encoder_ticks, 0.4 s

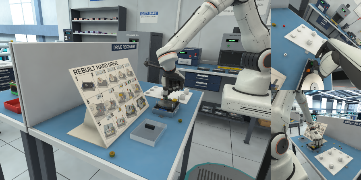R joints -39 29 111 -56 86 124, 469 169 46, 0 -5 -100, -4 -100 5, 2, tips 24 50 154, 25 85 157, 9 62 105, -14 57 94, -30 56 84. Torso joints 590. Base. Camera 218 1053 369, 45 -84 -31, -88 -48 4
1606,2375,3306,1415,3022,3463,2,24,50,154,25,85,157,9,62,105,-14,57,94,-30,56,84,590,0,0,2048

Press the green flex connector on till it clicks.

1609,2386,3304,1421,3011,3465,1,24,49,154,25,84,157,9,62,105,-14,57,94,-31,56,84,590,0,0,2048
